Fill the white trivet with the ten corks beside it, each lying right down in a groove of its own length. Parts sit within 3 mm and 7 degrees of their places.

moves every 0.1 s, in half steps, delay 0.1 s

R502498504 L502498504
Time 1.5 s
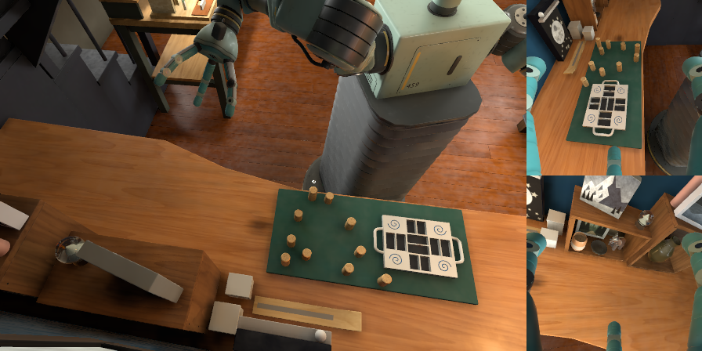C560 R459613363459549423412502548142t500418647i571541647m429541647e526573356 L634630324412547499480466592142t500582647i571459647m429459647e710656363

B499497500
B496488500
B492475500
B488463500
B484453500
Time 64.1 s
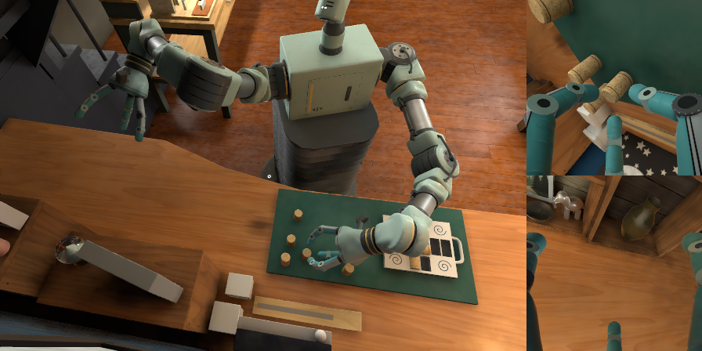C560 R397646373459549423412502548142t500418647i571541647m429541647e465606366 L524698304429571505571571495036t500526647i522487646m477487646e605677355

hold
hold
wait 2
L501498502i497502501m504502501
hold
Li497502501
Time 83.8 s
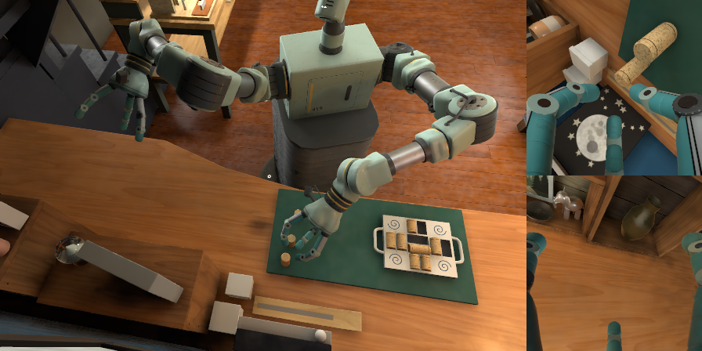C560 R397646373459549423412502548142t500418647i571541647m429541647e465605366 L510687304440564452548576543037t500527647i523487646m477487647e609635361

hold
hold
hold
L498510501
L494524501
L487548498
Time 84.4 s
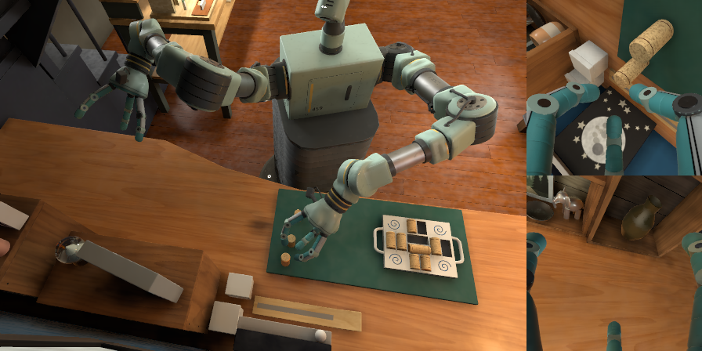C560 R397646373459549423412502548142t500418647i571541647m429541647e464605366 L510687304440564453551577539037t500527647i523487646m477487647e609635361

L485562497
L486560496
L491546496
L495526498
hold
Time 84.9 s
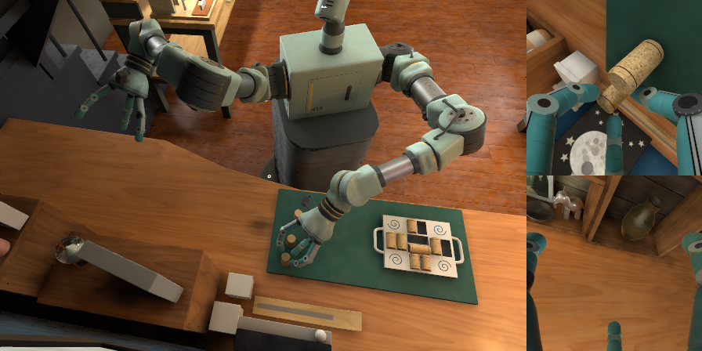C560 R397646373459549423412502548142t500418647i571541647m429541647e464606366 L507698303440564453551577539037t500527647i523487646m477487647e606642359

hold
hold
L502498504
hold
Li496502501m504502501
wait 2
Li496502500m505503499
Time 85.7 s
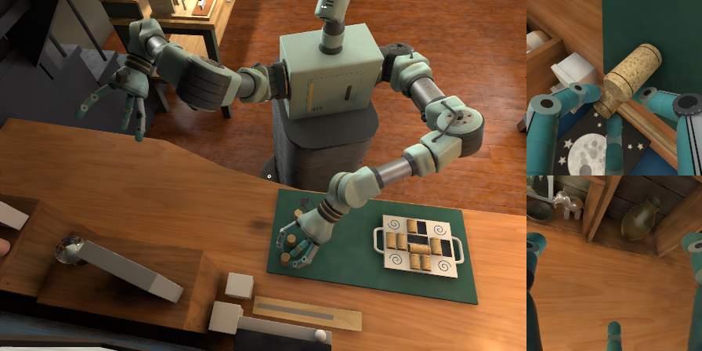C560 R397646373459549423412502548142t500418647i571541647m429541647e465605366 L507699303440564453551577539034t500527647i521488647m479488648e605643358

Li495503500m506503499
Lm506503499
Li495503499m506503499
Li493503498m507504498
Li492503497m508504497
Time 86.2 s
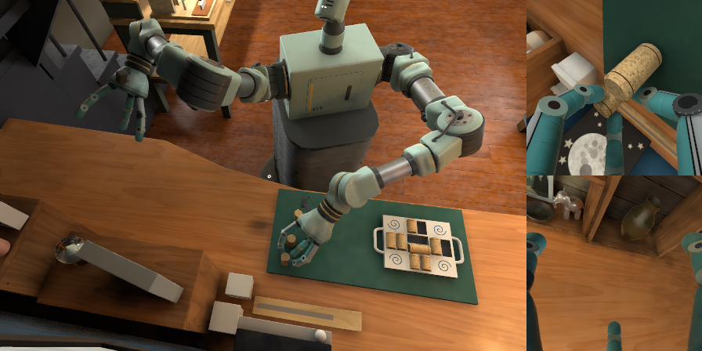C560 R397646373459549423412502548142t500418647i571541647m429541647e465605366 L507699303440564453551577539029t500527647i518490648m482490648e605643358

Li491503497m509504497
Li491503496m509503496
Li490502496m510502496
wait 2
L505488504503500501500
L507478505506496503500
L522464506517488511500
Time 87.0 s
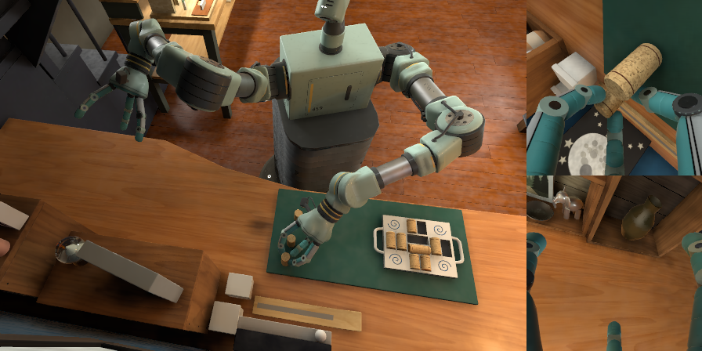C560 R397646373459549423412502548142t500418647i571541647m429541647e465606366 L507699303440564453551577539028t500527647i517491648m483491648e605643358

L537452509531478519500
L560450513547466527500
L581452515556458531500
L601458518563454532500
L618466520566452533500
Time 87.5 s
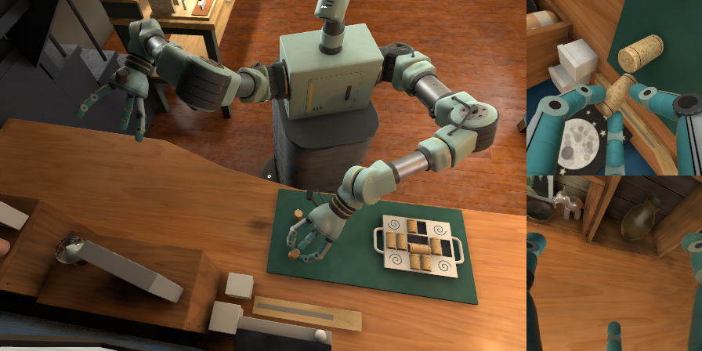C560 R397646373459549423412502548142t500418647i571541647m429541647e465605366 L514691304439566457534571561028t500527647i517491648m483491648e613640360

L633472523566450530500
L645478523566448530500
L654484523567448527500
L660490522566446525500e612512555
L663494523567446523500
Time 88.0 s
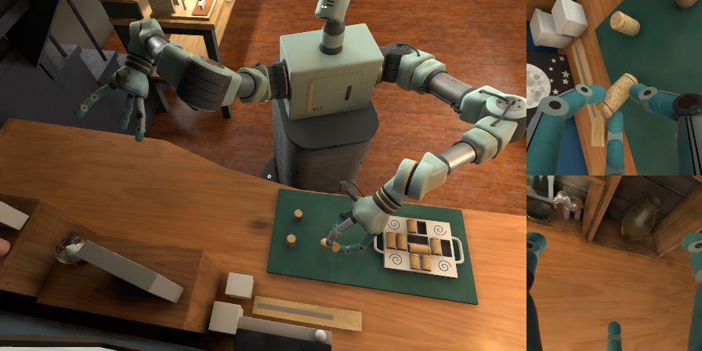C560 R397646373459549423412502548142t500418647i571541647m429541647e464605366 L539687308438570466496541591028t500527647i517491648m483491648e635642367

L665498522566446521500
L662500521567446518500
L658504518566444516500
L650508516565442515500
L638510516564442513500
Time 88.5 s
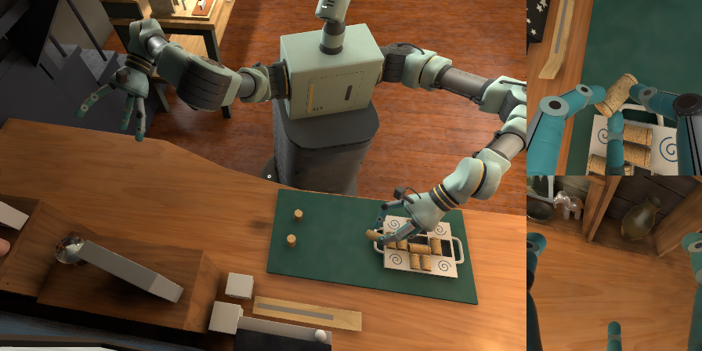C560 R397645373459549423412502548142t500418647i571541647m429541647e464606366 L570687312438575476459496591028t500527647i517491648m483491648e654644378

L626514513563442511500
L610514510562442509500
L591516507561440508500e512494514
L571518505559442504500e500490504
L547514502549452503500e494492497
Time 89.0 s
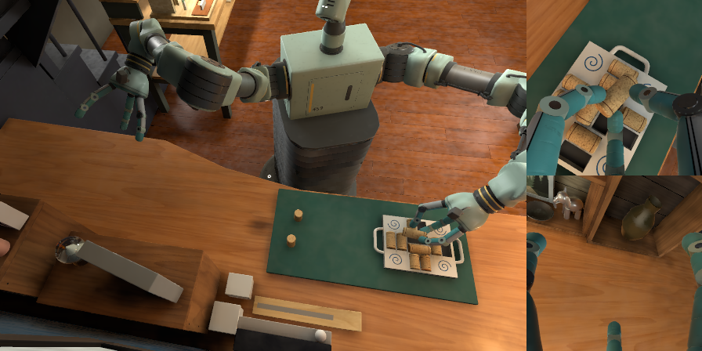C560 R397645373459549423412502548142t500418647i571541647m429541647e464606366 L594690314440578484431459560028t500527647i517491648m483491648e662646386

L528512501538464502500e491496491
L512506500522478502500e491496491
Le494500494
L501500502
hold
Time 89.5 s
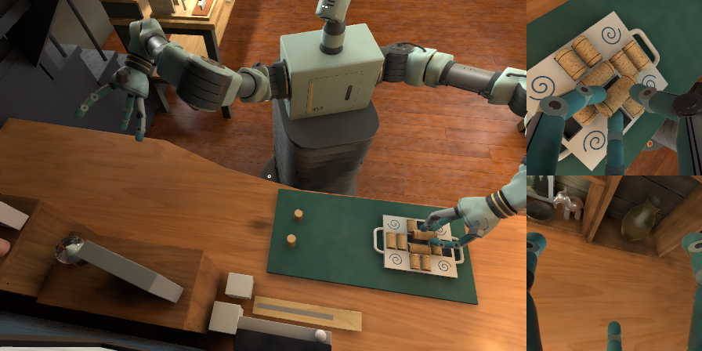C560 R397645373459549423412502548142t500418647i571541647m429541647e464606366 L600692314442580489421447530028t500527647i517491648m483491648e661644386

hold
hold
L499512503509500500500
L497524504516498500500
L496534502516498500500
L496530502
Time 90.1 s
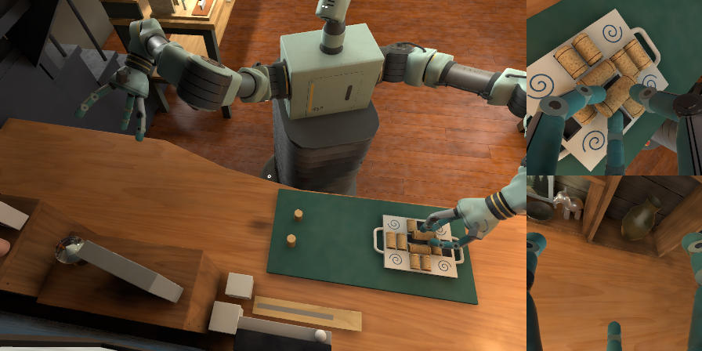C560 R397645373459549423412502548142t500418647i571541647m429541647e464606366 L600694314442581492421446528028t500527647i517491648m483491648e660645385

L496524502504500500500
L497514504
L496508505
L496504505
L497504504500500504500
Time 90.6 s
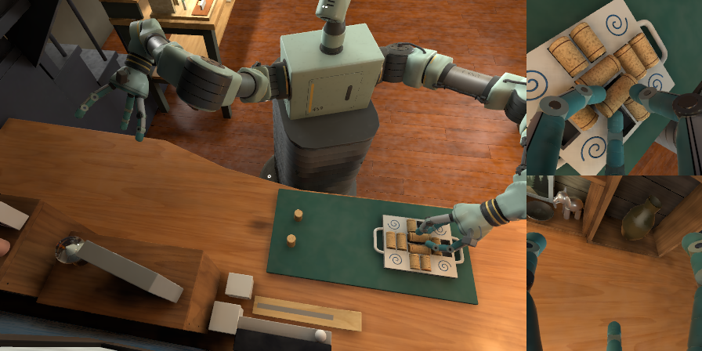C560 R397645373459549423412502548142t500418647i571541647m429541647e464606366 L599699314442581495421444525028t500527647i517491648m483491648e659647383

L501504502502500508500
hold
L501502502501500506500
hold
hold
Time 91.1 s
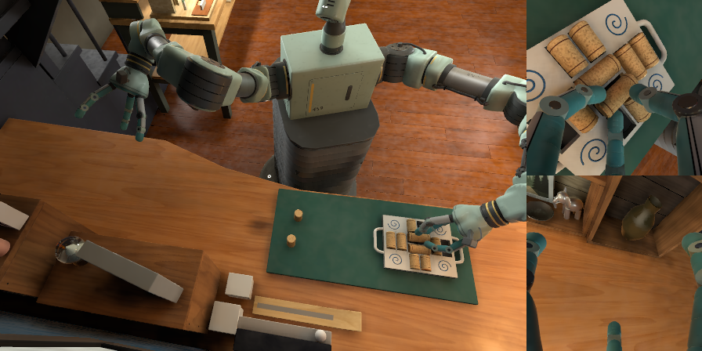C560 R397645373459549423412502548142t500418647i571541647m429541647e464606366 L599700314439579496423441524027t500527647i517491648m483492648e660649383

Li492501497
hold
Li494501498m507501497
Li498500499m503500499
L496498502t500501500i501499500m499500500
Lt500503500i502499500m498499500
L495498503t500504500i503498500m497498500
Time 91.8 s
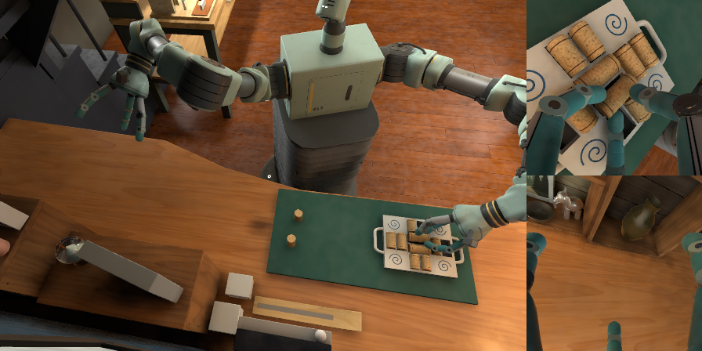C560 R397645373459549423412502548142t500418647i571541647m429541647e464606366 L599700314438579496423441524028t500527647i518491647m482492648e660649383

Li504498500m498498500
L496496502t500499500
L498494501t500496500i505498501
L498492501i505497502
L496482502497502499500i505497502
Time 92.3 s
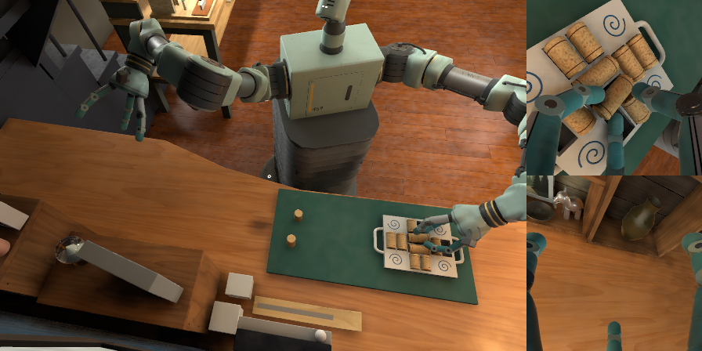C560 R397645373459549423412502548142t500418647i571541647m429541647e464606366 L598700314438579496423441524033t500529647i518490646m479490648e660649383

L493472504493506499500i506497502
L479456512481516499500m499499500
L462446518465528499500i504498500m496497499
L440444528450542496500i500499499m498497499
L421446534437550493500m499498499
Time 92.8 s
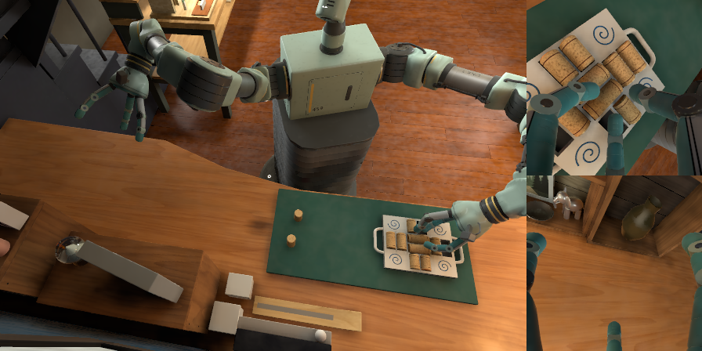C560 R397645373459549423412502548142t500418647i571541647m429541647e464606366 L596694315439579494424444533036t500526647i524487648m478489648e660647384

L399454541431556490500i498500499e497474506
L384462545427558487500
L367470548428558485500
L357476551429558482500
L351482552428558478500
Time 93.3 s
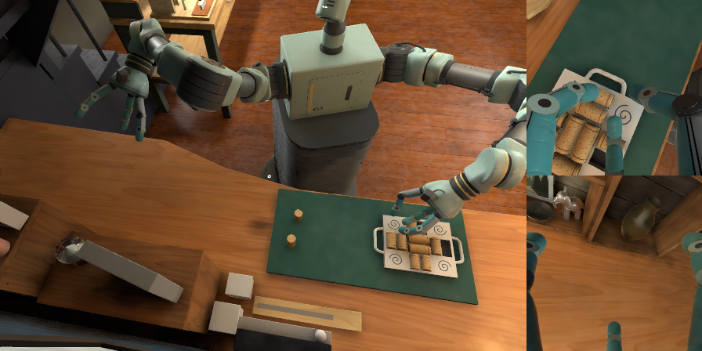C560 R397645373459549423412502548142t500418647i571541647m429541647e464606366 L577686321440577481441473576037t500526647i523487647m477487647e660642385

L346488552429558475500
L346494552430556472500
L350500550431556469500
L355504547432556467500e376428456
L363508545433556461500
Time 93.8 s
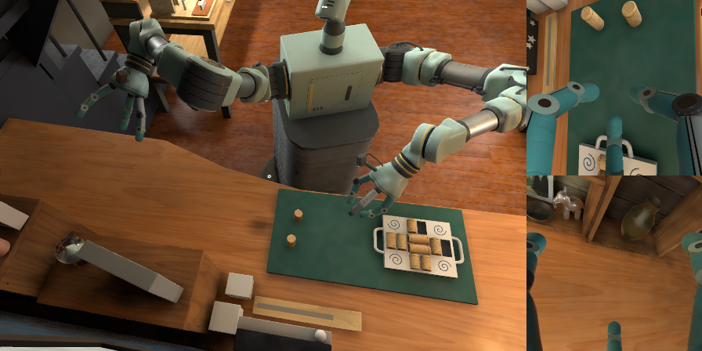C560 R397645373459549423412502548142t500418647i571541647m429541647e464606366 L549685330443576467474521594037t500526647i523487647m477487647e646632378

L376512540434556459500
L391514534435554456500
L411518528438552454500
L432518521442550452500
L456516515452542458500
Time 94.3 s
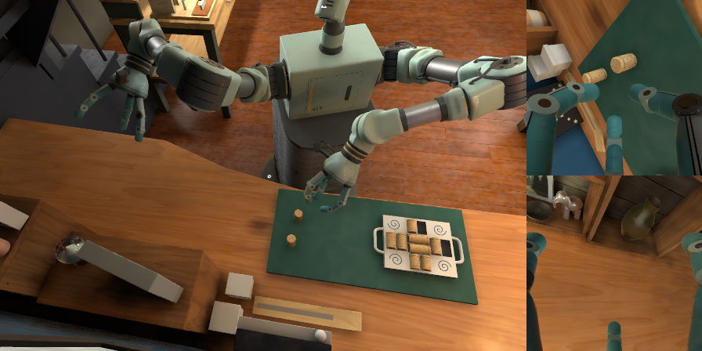C560 R397646373459549423412502548142t500418647i571541647m429541647e464606365 L525687336449573455519561577037t500526647i523487647m477487647e620619372

L476514511464532467500
L489508506478520480500
hold
hold
hold
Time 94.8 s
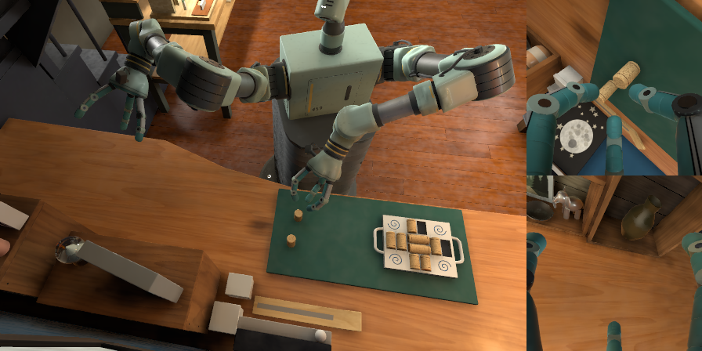C560 R397646373459549423412502548142t500418647i571541647m429541647e465606365 L519690338454572447547570555037t500526647i523487647m477487647e607613373

hold
L500510500
L497524499
L494548494
L491562491
L492560490
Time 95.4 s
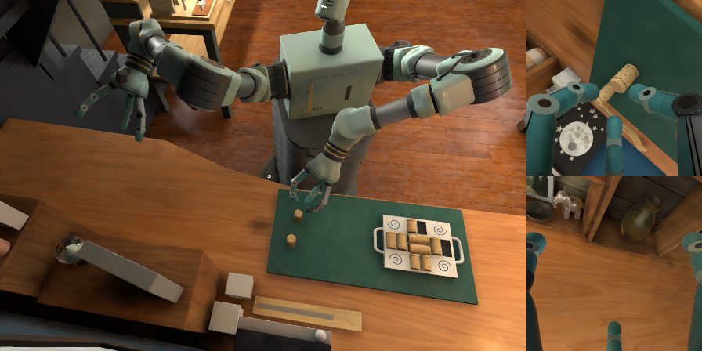C560 R397646373459549423412502548142t500418647i571541647m429541647e465606366 L519693337455572447547569554037t500526647i523487647m477487647e606615371

L494546494
L496526497
hold
hold
hold
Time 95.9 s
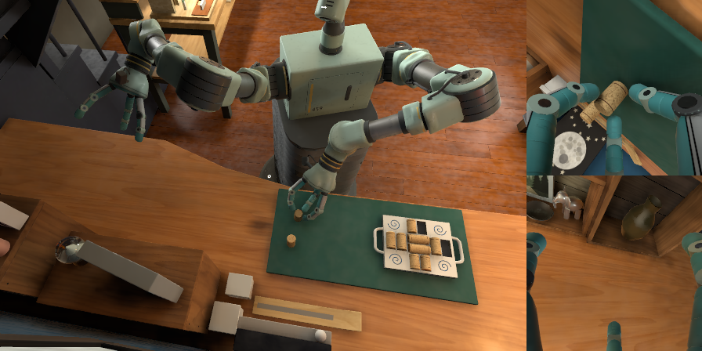C560 R397646373459549423412502548142t500418647i571541647m429541647e465606366 L517702336454572447547569554037t500526647i523487647m477487647e604622367

hold
hold
L502496504
L502498504
hold
hold
Li496502501m504502501
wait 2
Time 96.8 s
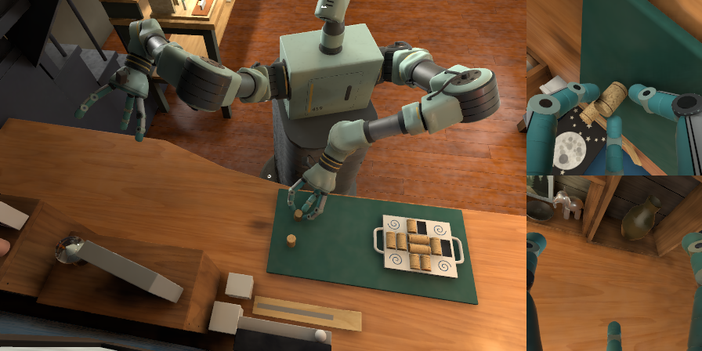C560 R397646373459549423412502548142t500418647i571541647m429541647e465606366 L517702336454572447547570554035t500526647i522487648m478487648e604622367

Li495503500m505503500
Li494503499m506503499
Li494503499m506503499
Li493504498m507504498
Li492504497m508504497
Lm509504497
L504500503i491503496m509503496
Lm510502496
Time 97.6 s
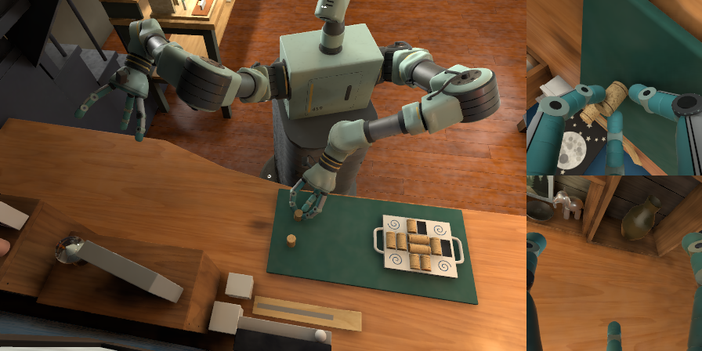C560 R397646373459549423412502548142t500418647i571541647m429541647e465606366 L517702336454572447547570554027t500526647i517491648m483491648e604622367

Li490502496
hold
hold
L504490503501496502500
L505480502505490504500
L515464503516474516500
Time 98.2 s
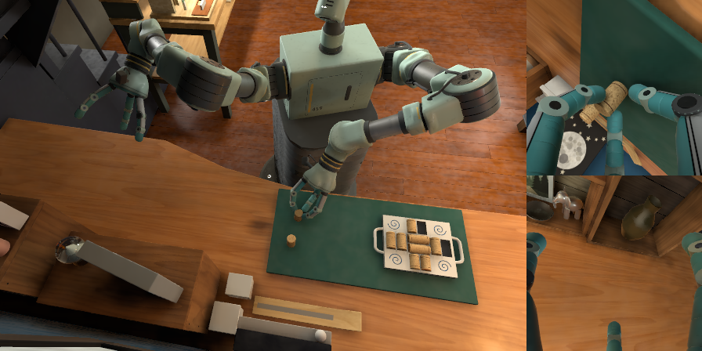C560 R397646373459549423412502548142t500418647i571541647m429541647e465606366 L517702336454572447547570554027t500526647i517491648m483491648e604622367

L524452503525454530500
L540450503538434545500
L556452502546418555500
L572456497551410561500e586532503
L584462495552404563500
